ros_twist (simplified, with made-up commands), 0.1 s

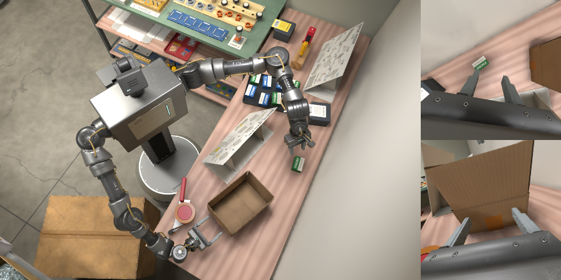R 622 -46 865, -5 97 -23, 100 5 0, 90. L 601 475 1055, 32 1 -95, -27 -96 -10, 49. Base. Camera 753 -124 2342, -32 22 -92, 60 80 -2

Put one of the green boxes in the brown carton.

right_twist: {linear: {x: 0.000, y: 0.000, z: 0.000}, angular: {x: 0.00, y: 0.00, z: 0.00}}
right_gripper: {position: 0.090}
left_twist: {linear: {x: 0.046, y: 0.088, z: -0.247}, angular: {x: -0.16, y: 0.03, z: 1.17}}
left_gripper: {position: 0.077}
cmd_vel: {linear: {x: 0.000, y: 0.000}, angular: {z: 0.00}}
